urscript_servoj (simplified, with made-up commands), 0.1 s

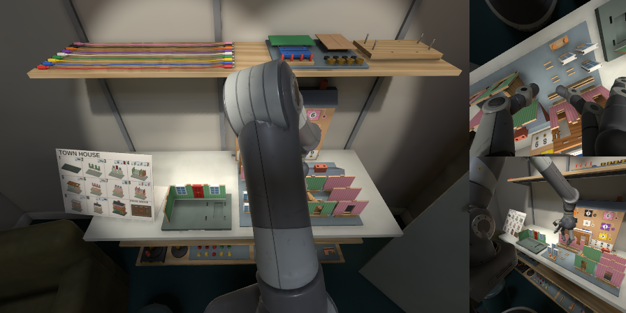R joints -8 32 -45 117 24 51 -117, 482 -226 177, 5 3 -100, 73 69 5, 32, tips 0 -29 175, 30 122 159, 0 26 178, -30 123 159. Torso joints 777. Base. Camera 19 132 890, 68 -21 -70, -30 -96 0
servoj([-0.1353, 0.5607, -0.7818, 2.0489, 0.4233, 0.8838, -2.0503])
rq_move(202)
set_thumb([0.000, -0.029, 0.175])
set_index([0.030, 0.122, 0.159])
set_middle([0.000, 0.026, 0.178])
set_ring([-0.030, 0.123, 0.159])
set_torso([0.777])
set_base([0.000, 0.000, 0.0000])

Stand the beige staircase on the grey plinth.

servoj([-0.0158, 0.5723, -0.7192, 2.0167, 0.3898, 0.8789, -2.2363])
rq_move(201)
set_thumb([0.000, -0.028, 0.175])
set_index([0.030, 0.126, 0.156])
set_ring([-0.030, 0.125, 0.156])
set_base([0.000, 0.000, -0.0003])
